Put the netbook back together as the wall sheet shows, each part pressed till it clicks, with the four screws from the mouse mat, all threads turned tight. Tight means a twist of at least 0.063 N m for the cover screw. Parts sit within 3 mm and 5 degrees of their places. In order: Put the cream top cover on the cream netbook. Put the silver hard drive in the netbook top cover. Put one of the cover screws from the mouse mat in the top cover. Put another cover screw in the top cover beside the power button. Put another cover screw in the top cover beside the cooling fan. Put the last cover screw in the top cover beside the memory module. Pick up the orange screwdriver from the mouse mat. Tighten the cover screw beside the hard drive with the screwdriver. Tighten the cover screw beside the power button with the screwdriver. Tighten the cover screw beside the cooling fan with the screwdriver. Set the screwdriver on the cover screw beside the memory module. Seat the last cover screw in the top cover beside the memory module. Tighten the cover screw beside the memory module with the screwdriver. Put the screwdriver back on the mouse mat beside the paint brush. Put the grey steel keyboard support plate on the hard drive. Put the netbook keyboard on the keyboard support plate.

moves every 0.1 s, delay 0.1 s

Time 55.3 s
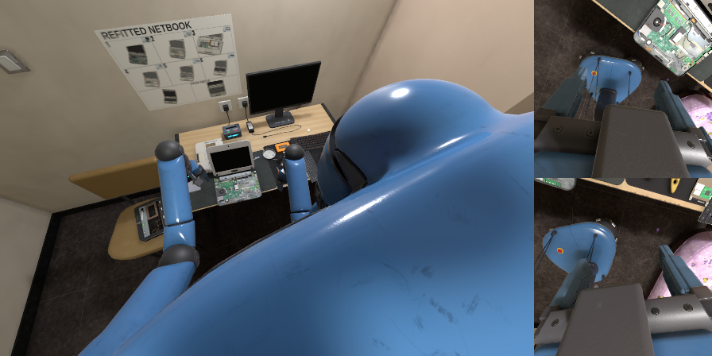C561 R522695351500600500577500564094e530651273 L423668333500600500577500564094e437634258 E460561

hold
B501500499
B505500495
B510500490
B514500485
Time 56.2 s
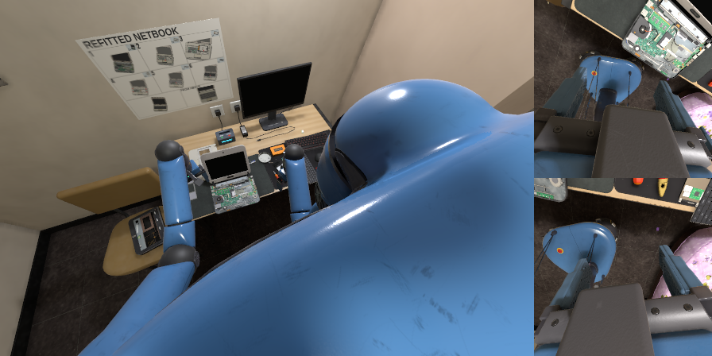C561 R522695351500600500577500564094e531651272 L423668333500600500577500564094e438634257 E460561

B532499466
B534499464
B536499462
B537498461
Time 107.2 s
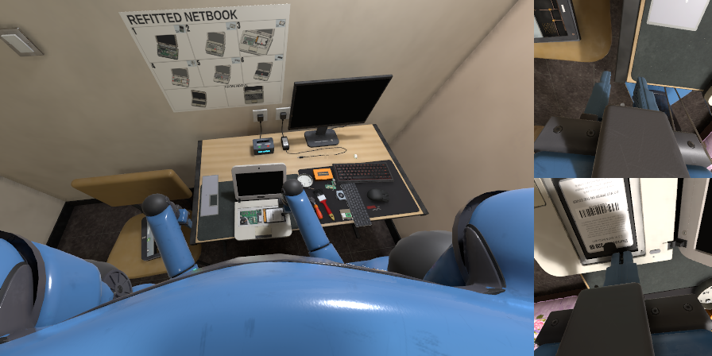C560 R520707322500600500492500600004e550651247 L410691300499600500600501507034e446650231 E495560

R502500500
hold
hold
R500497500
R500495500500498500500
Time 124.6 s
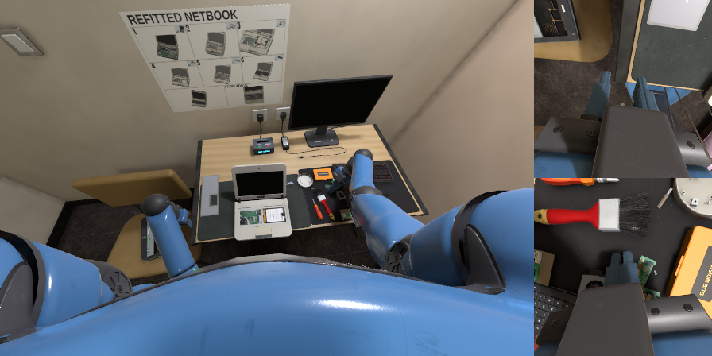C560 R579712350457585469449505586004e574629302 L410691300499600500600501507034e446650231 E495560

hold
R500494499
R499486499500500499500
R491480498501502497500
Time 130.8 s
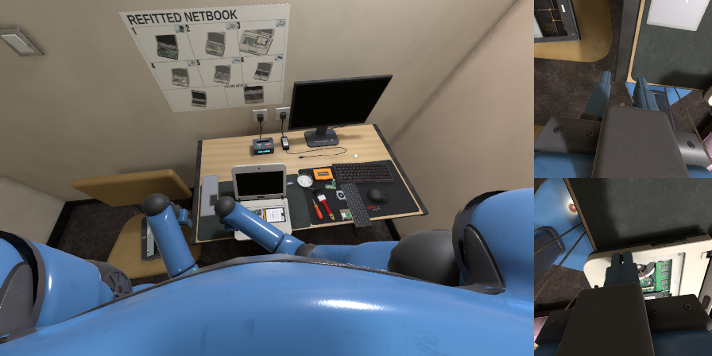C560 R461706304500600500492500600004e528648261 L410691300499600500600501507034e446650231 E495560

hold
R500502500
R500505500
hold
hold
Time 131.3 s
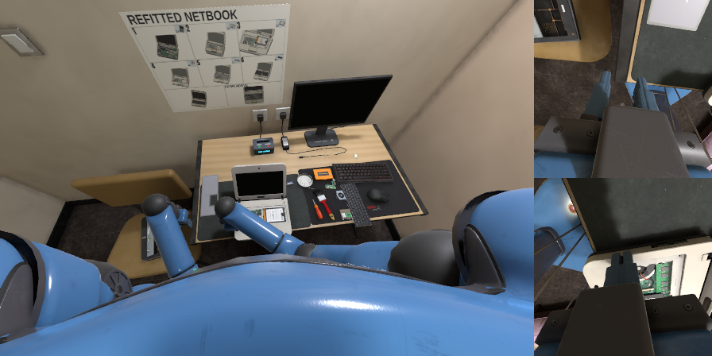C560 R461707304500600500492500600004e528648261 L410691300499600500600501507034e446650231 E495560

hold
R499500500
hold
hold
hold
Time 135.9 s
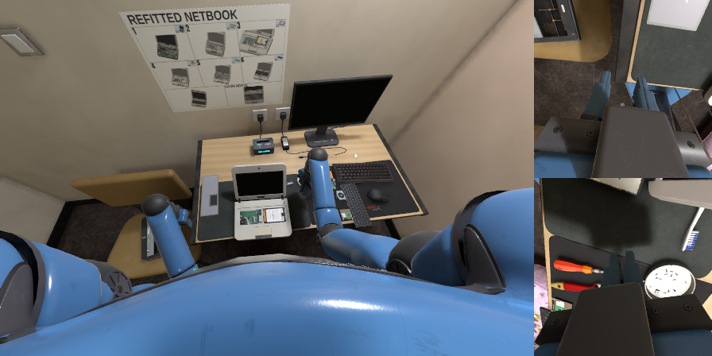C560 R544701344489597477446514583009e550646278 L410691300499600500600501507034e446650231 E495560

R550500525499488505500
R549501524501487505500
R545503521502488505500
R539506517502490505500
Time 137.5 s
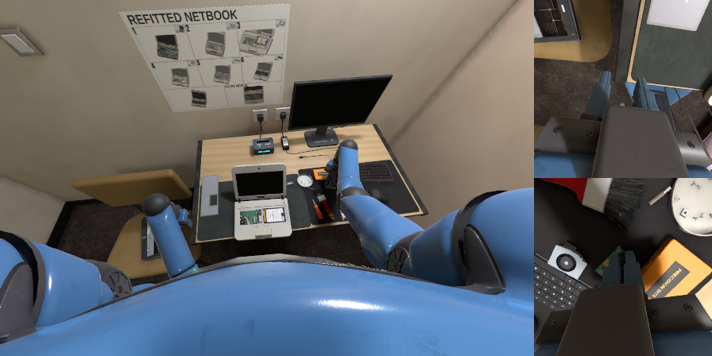C560 R578711359485595473423506563009e565632302 L410691300499600500600501507034e446650231 E495560

R500502501
hold
hold
hold
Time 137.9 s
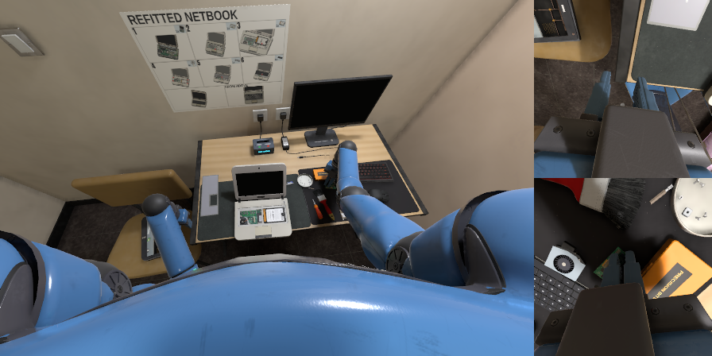C560 R578713359485595473423506563009e565631302 L410691300499600500600501507034e446650231 E495560

hold
R500500501
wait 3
R500501501500500500497
hold
hold
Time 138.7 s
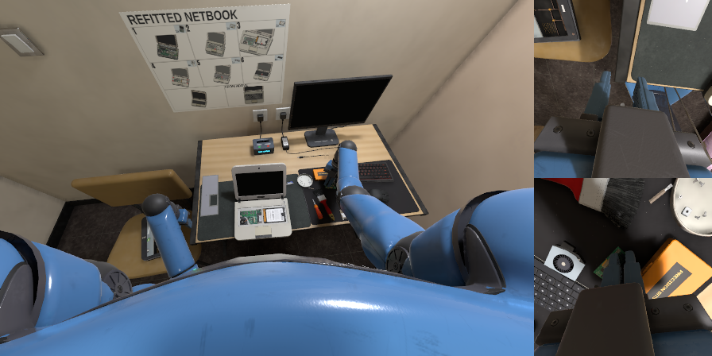C560 R578713359485595473423506563009e565631303 L410691300499600500600501507034e446650231 E495560

hold
hold
hold
hold
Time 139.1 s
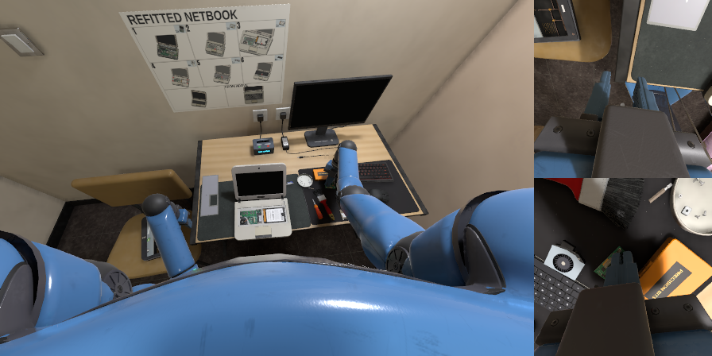C560 R578712360485595473423506563003e565631303 L410691300499600500600501507034e446650231 E495560

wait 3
R500499500
R499497499500502500500
R494496499500510500500
R488497498500519500500
R484498498500525500500
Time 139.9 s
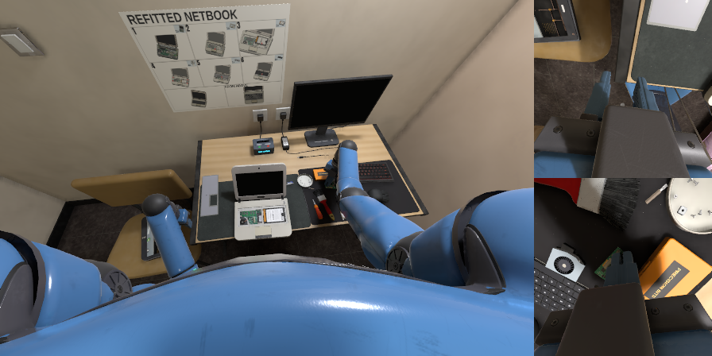C560 R576712359483595474427506568003e565632301 L410691300499600500600501507034e446650231 E495560

R482500498500528500500
R484501499500525500500
R488502500500520501500
R494503500500511501500
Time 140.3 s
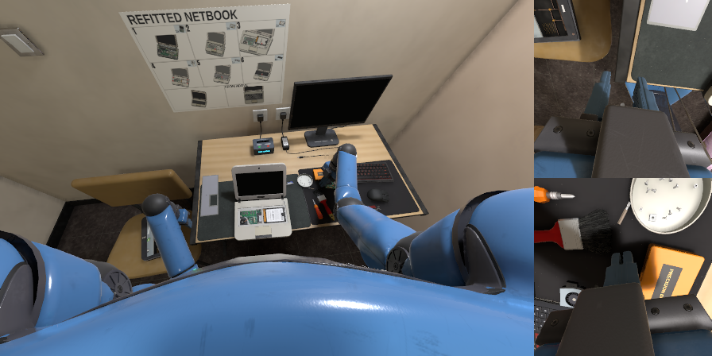C560 R569711359475595482459506591003e563637294 L410691300499600500600501507034e446650231 E495560

R499503500500504500500
hold
hold
hold
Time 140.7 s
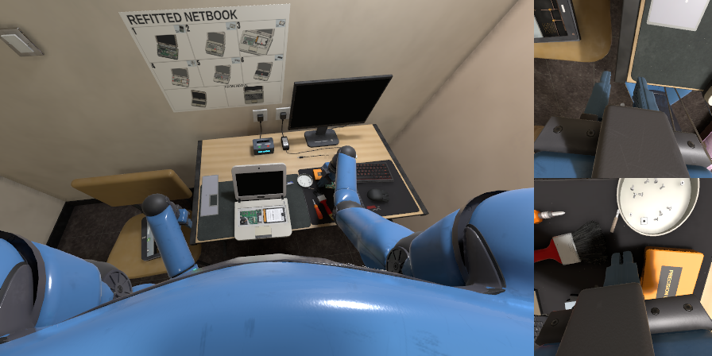C560 R568712359473595485469506595003e562638293 L410691300499600500600501507034e446650231 E495560

R500500499500499500506
hold
R499500500500500500500
hold
hold
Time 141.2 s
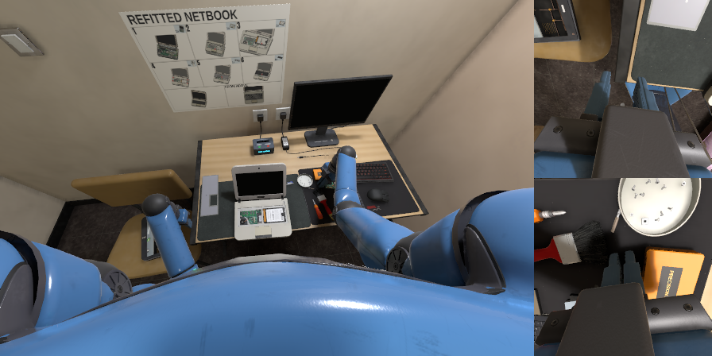C560 R568713359473595485468506595009e562638293 L410691300499600500600501507034e446650231 E495560

hold
R500495500499504504500
R500491501498509508500
R500493501498514512500
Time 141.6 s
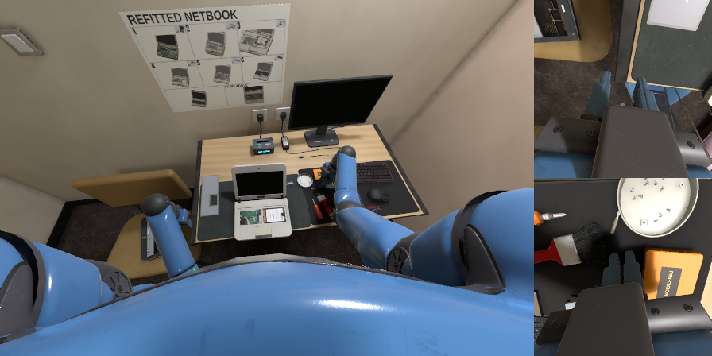C560 R567712359470594485470506595009e563638293 L410691300499600500600501507034e446650231 E495560

R500496502497517514500
R501498502498511509500
R501499501500504503500
hold
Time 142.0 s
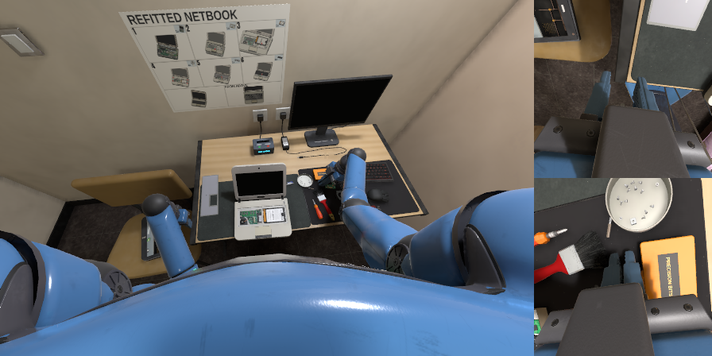C560 R567710360453588490489506599009e567636294 L410691300499600500600501507034e446650231 E495560

hold
R499502499500498500500
R499505499500496500500
R500506499
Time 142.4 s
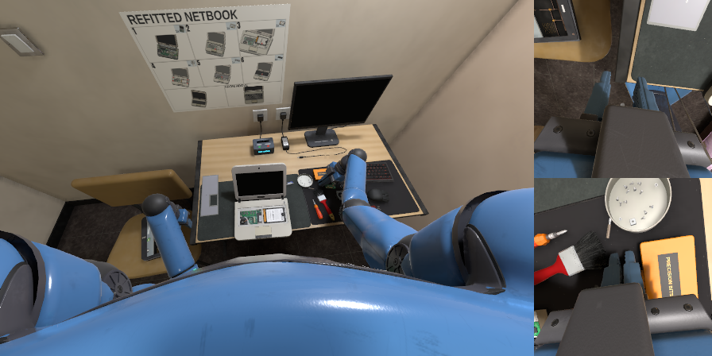C560 R568710359452587490489505599009e568636294 L410691300499600500600501507034e447650231 E495560

R500505500
R500503500
hold
hold
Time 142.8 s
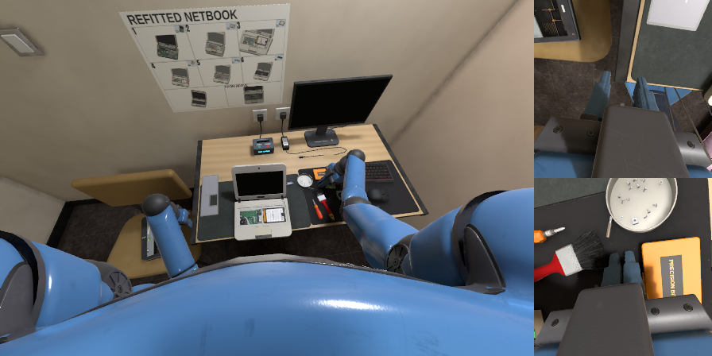C560 R567712359453587489486505599008e568636295 L410691300499600500600501507034e446650231 E495560

hold
R500500501
hold
hold
R500500501
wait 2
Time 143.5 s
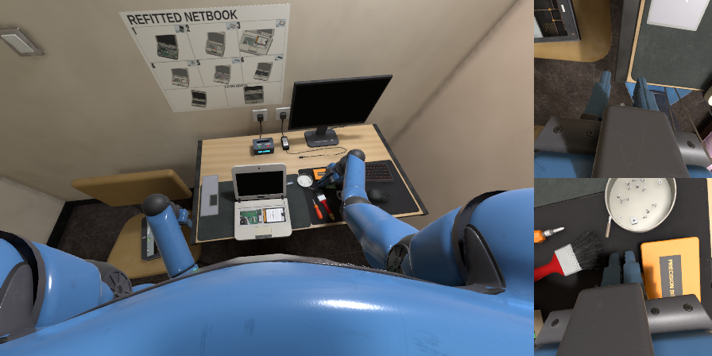C560 R567712360453587489486505599009e568635295 L410691300499600500600501507034e446650231 E495560

hold
R500500499
hold
hold
R500500499500500500497
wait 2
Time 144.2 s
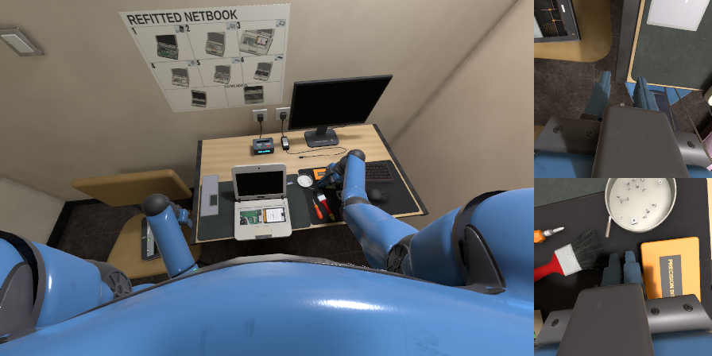C560 R567712359453587489486505599009e568636295 L410691300499600500600501507034e446650231 E495560

R500500500
hold
hold
hold
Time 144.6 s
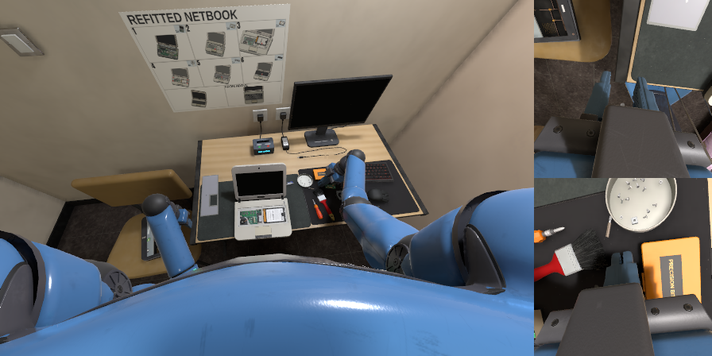C560 R567712359453587489486505599003e568636295 L410691300499600500600501507034e446650231 E495560

hold
hold
hold
R500500500500500500506
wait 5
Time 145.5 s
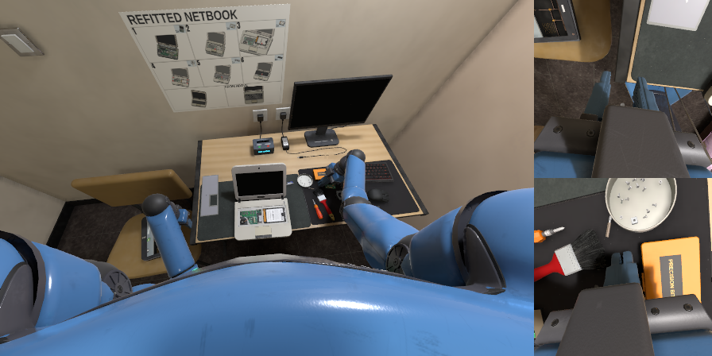C560 R567712359453587489486505599003e568636295 L410691300499600500600501507034e446650231 E495560

hold
hold
hold
hold
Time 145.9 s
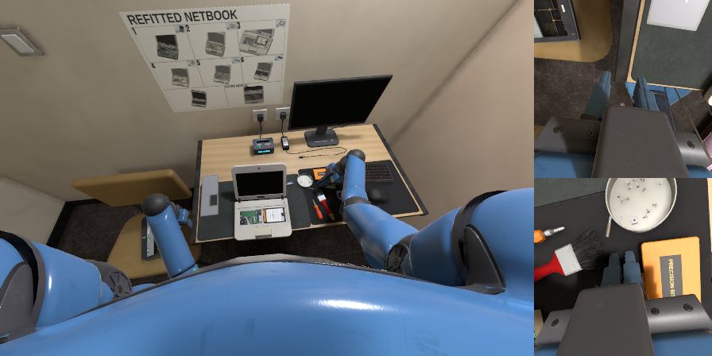C560 R567712359453587489486505599009e568636295 L410691300499600500600501507034e446650231 E495560

hold
R500500499
hold
hold
R499500499
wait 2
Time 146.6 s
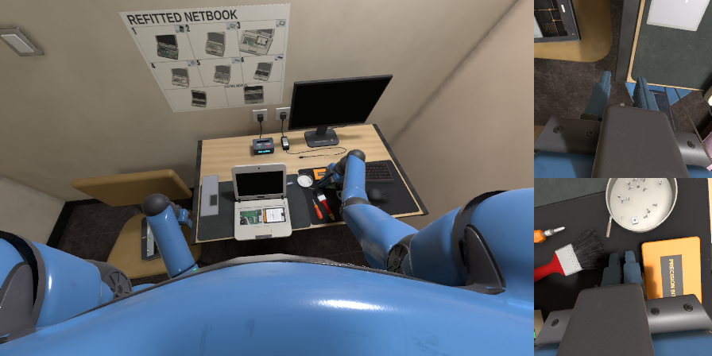C560 R567712359453587489486505599009e568636295 L410691300499600500600501507034e446650231 E495560

hold
R499500500499500500497
hold
hold
hold
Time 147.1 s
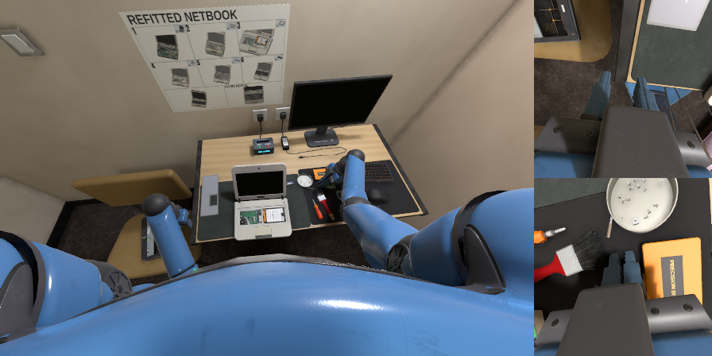C560 R567712359453587488486506599009e568636295 L410691300499600500600501507034e446650231 E495560

hold
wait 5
R500500500501500500506
hold
R500500500500500500500
